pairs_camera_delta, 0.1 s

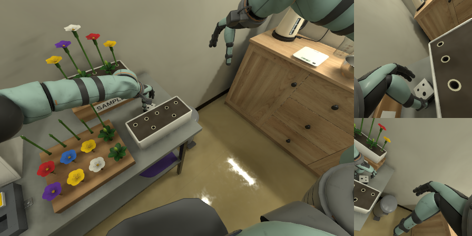R 125 -192 428, -4 59 80, -30 -77 56, 81, tips 13 -10 103, 18 89 104, 3 90 105. L -127 -72 656, -4 59 81, -31 76 -57, 58, tips 13 -4 105, 18 -74 105, 4 -75 105. Base. Camera 552, 4 -59 -80

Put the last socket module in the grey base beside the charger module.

R: position x=+0 y=+0 z=+0 rotation rx=+0.0 ry=+0.1 rz=+0.0 | L: position x=+0 y=+1 z=+2 rotation rx=+0.0 ry=+0.1 rz=+0.2 grip=-1 thumb thumb_x=+0 thumb_y=-1 thumb_z=+0 index index_x=+0 index_y=+0 index_z=+0 middle middle_x=+0 middle_y=+0 middle_z=+1 | base forward=+0 left=+0 turn_left=+0.0
